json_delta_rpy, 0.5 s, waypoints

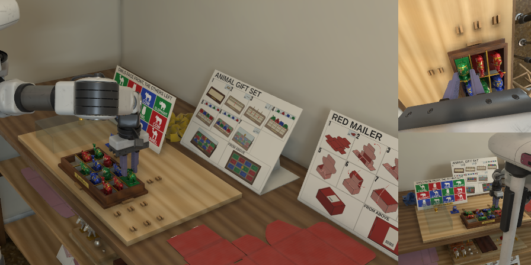R 582 -161 87, 0 0 -100, -98 22 0, 25. Base. Camera -390 -1162 913, 71 54 -44, 63 -78 5

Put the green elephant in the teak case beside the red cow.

{"arm": {"position": {"x": -0.3, "y": 0.7, "z": -19.3}, "rotation": {"roll": 0.0, "pitch": -0.1, "yaw": 0.0}, "grip": 0.01}, "base": {"forward": 0.1, "left": 0.1, "turn_left": 0.0}}
